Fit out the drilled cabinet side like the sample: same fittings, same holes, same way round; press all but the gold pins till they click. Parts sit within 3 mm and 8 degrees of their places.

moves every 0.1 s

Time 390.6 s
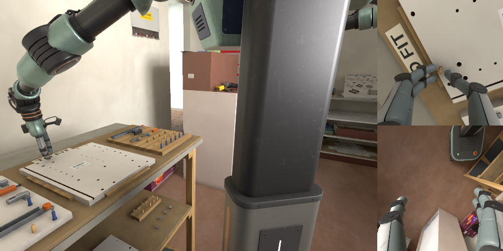C517 R623529486500600500402500483126t500425646i512574647m488574647e679455431 L361585433505599512554507416016t500517646i512484647m488485646e416493384

L500493499499500501500
L500489500497500502500
L501486500494500503500
L501485500491500503500
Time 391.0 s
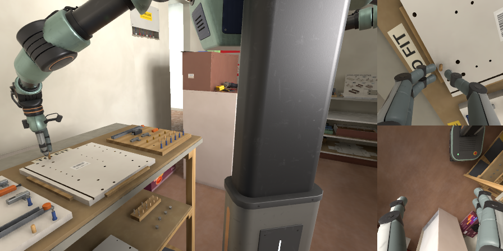C517 R623529486500600500402500483126t500425646i512574647m488574647e679455431 L361581433502600506554504416016t500517646i512484647m488485646e415491382

L501489500492500503500
hold
L501498499
hold
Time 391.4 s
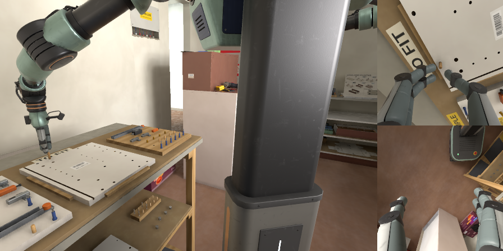C517 R624529486500600500402500483126t500425646i512574647m488574647e679455431 L361579433500600500554500416016t500517646i512484647m488485646e415490383

hold
L499499505
L498500510
L498501511
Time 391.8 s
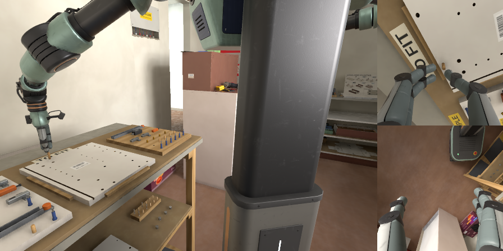C517 R624529486500600500402500483126t500425646i512574647m488574647e679455431 L360579435500600500554500416016t500517646i512484647m488485646e415491385

L498501509
L500502504
L501502500
L501504497
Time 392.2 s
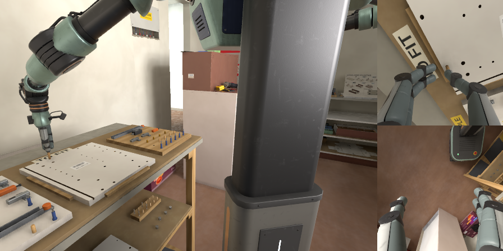C517 R623529486500600500402500483126t500425646i512574647m488574647e679455431 L360580437500600500554500416016t500517646i512484647m488485646e416493389

L501505497
L502508498
L502512498t500501500
L501516497
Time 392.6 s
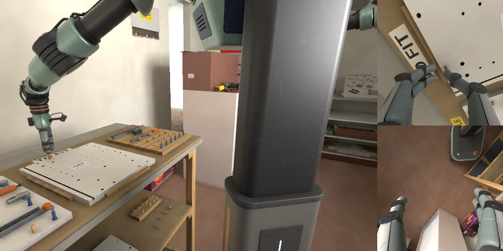C517 R624529486500600500402500483126t500425646i512574647m488574647e679455431 L360582437500600500554500416013t500515644i512484647m488485646e417494390

L501517497
L501516495t500505502
L501514495t500509505
Lt500512506
